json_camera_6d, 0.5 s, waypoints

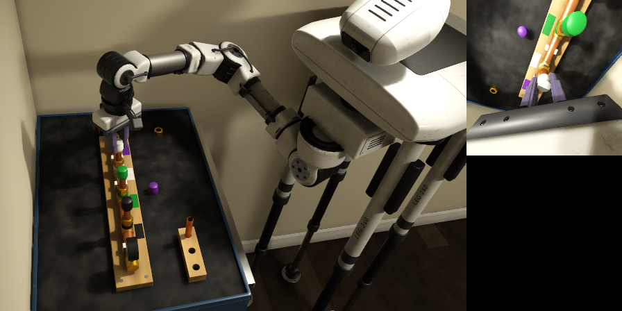R -288 -26 1123, -16 71 68, -60 48 -64, 23. Base. Camera 923, 15 -71 -69
{"arm": {"position": [-0.288, -0.026, 1.123], "rotation": [0.781, 0.514, -0.353, -0.603, 0.478, -0.639], "gripper": 0.023}, "base": [0.000, 0.000, 0.000]}

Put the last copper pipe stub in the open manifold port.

{"arm": {"position": [-0.288, -0.026, 1.122], "rotation": [0.782, 0.514, -0.353, -0.603, 0.479, -0.638], "gripper": 0.043}, "base": [0.000, 0.000, 0.000]}
